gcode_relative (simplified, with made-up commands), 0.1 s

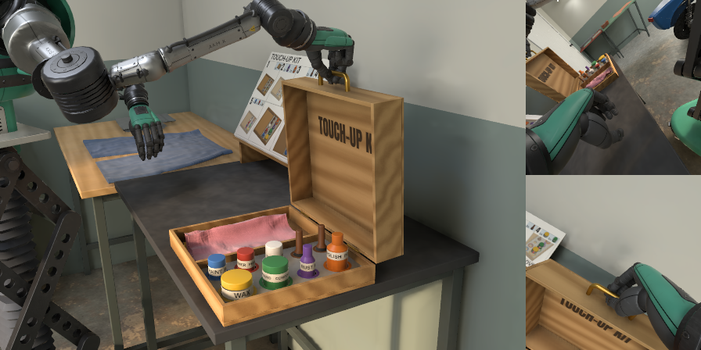R 406 -672 371, 47 8 -88, 86 -28 43, 0, tips 16 42 123, 25 52 126, 5 43 120, -10 41 57, -22 41 51. L 329 -103 134, -6 -13 -99, 39 91 -15, 27, tips 15 -26 124, 21 -68 125, 4 -67 125, -13 -68 121, -28 -70 109. Base. Camera -456 -1258 509, 70 64 -31, 66 -75 -3

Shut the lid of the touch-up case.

T1 G91 G1 X-12.2 Y4.7 Z-0.2 A0.0 B0.3 C0.1 S0.0
